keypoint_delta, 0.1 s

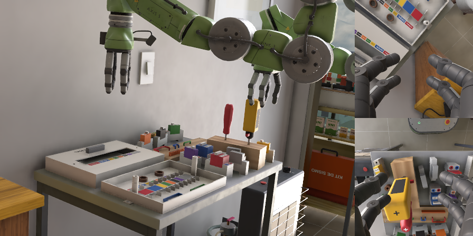R 293 240 1498, 0 100 0, -58 0 -82, 73, tips 18 -44 147, 18 44 147, -18 44 147, -18 -44 147. L -138 186 1204, 0 100 0, 2 0 -100, 39, tips 18 27 146, 18 -28 147, -18 -28 147, -18 28 147. Base. Camera 1313, 2 21 98, 100 -8 0

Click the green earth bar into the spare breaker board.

R500500500498500497503500504t500500500i500500500m500500500r500500500 L500500500500500505501500496t500499499i500500499m500500499r500500499 B503498500
